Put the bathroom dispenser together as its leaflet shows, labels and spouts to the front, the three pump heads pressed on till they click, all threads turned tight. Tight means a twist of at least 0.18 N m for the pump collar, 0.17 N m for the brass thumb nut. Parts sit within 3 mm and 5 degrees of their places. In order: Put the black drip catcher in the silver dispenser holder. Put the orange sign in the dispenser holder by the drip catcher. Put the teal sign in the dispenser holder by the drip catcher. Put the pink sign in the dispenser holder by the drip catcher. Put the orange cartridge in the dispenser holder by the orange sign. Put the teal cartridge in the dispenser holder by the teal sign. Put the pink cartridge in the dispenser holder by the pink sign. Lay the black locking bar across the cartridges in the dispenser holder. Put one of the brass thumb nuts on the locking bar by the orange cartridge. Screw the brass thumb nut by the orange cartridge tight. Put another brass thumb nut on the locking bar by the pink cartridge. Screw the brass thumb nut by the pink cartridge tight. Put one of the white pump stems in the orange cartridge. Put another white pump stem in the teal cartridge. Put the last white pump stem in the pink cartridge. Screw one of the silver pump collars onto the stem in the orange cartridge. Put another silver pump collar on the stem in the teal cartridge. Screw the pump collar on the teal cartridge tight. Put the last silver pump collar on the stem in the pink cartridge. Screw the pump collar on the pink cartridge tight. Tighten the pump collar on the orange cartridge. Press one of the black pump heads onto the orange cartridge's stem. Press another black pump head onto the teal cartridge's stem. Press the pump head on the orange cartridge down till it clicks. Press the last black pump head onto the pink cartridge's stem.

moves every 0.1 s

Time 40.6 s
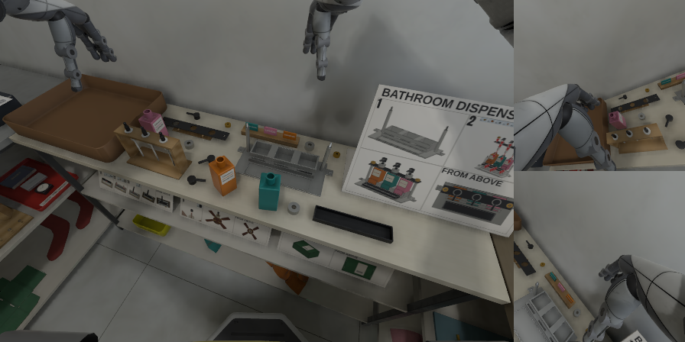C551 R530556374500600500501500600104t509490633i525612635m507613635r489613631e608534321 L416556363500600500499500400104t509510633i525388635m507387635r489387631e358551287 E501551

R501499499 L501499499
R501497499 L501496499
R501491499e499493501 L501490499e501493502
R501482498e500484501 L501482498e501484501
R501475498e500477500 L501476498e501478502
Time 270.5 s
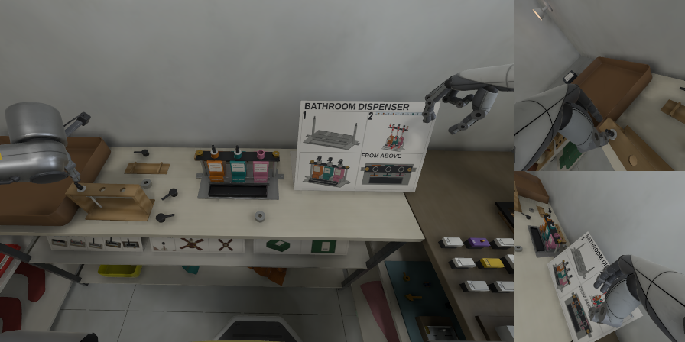C551 R605581353500600500444500583036t514524634i526577636m507577635r489543571e649515251 L373619342501600500596499472012t515469634i516429635m507453580r489456571e349540265 E501551

L498502498500499501500
hold
hold
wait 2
L501499499
hold
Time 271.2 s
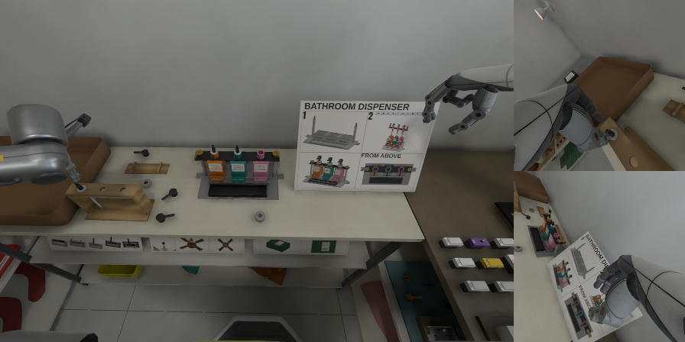C551 R605581353500600500444500583036t514524634i526577636m507577635r489543571e649515251 L372619342500600500596500472012t515469634i516429635m507453580r489456571e349540265 E501551

L501499499
hold
hold
hold
L500508499
L501516498
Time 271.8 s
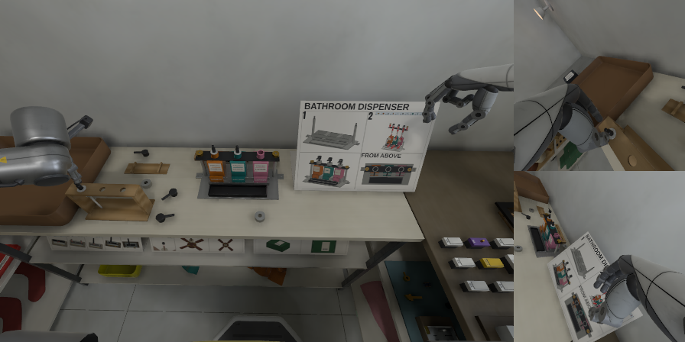C551 R605581353500600500444500583036t514524634i526577636m507577635r489543571e649515252 L373622342500600499596500472012t515469634i516429635m507453580r489456571e349541266 E501551

L501518498
L500515499
L500512499
L500508499
L500504498
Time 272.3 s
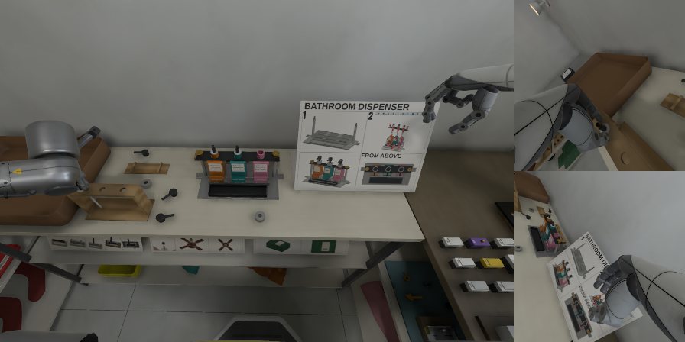C551 R605581353500600500444500583036t514524634i526577636m507577635r489543571e649515251 L373629342500600500596500472012t515469634i516429635m507453580r489456571e349546267 E501551

L500501498
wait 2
Lt501497500i500503500
Lt501495500i500504500
Li500504500
Lt500496500i500505500
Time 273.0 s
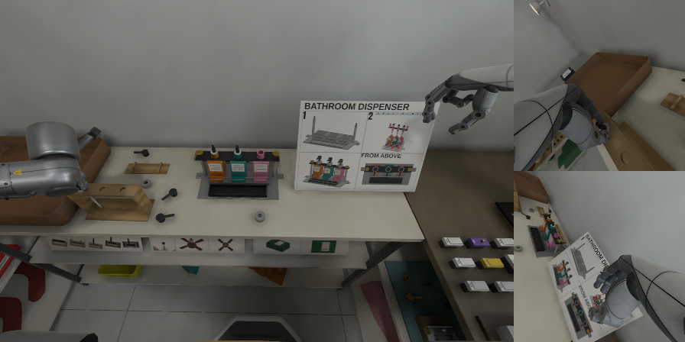C551 R605581353500600500444500583036t514524634i526577636m507577635r489543571e649515251 L373629342500600500596500472006t516465634i517433635m507453580r489456571e349546267 E501551

Lt501496500i501505500
Lt501496500i501505500
Lt501496500i501505500
Lt500497499i500503499
Lt501492497i501508497m500500498r500500498
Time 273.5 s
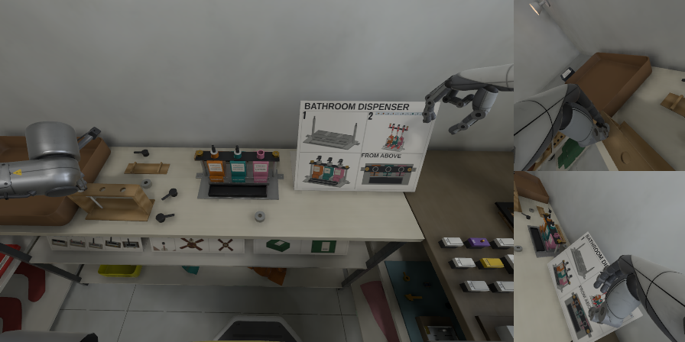C551 R605581353500600500444500583036t514524634i526577636m507577635r489543571e649515252 L373629342500600500596500472001t516462635i517437636m507453580r489456571e349546267 E501551

Lt501487495i502513495m500500496r500500497
Lt501487495i502513495r500500497
Lt501486496i502514495m500500497r500500497
Lt501487496m500500497r500500497
Lt501487496m500500497r500500497
